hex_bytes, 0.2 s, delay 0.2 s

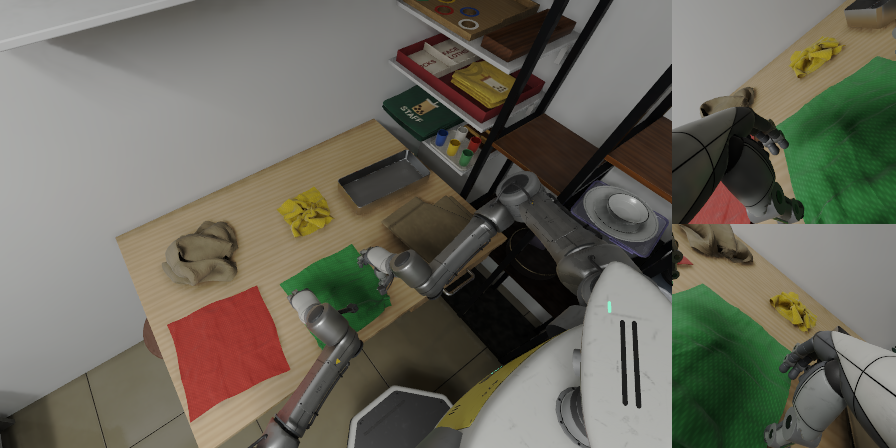R 130 1021 502, -1 100 2, -57 -2 82, 70, tips 12 8 133, 25 94 135, 6 93 135, -11 94 131. L -62 1021 373, -1 100 1, 58 2 -82, 70, tips 12 -8 134, 25 -94 136, 7 -94 135, -11 -94 131. Base. Camera 1087, 1 83 56, 100 -2 0

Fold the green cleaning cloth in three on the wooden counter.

80687A80F80080080054280080080080080080080080080080080080081B77481C800800800553800800800800800800800800800800800800800800800
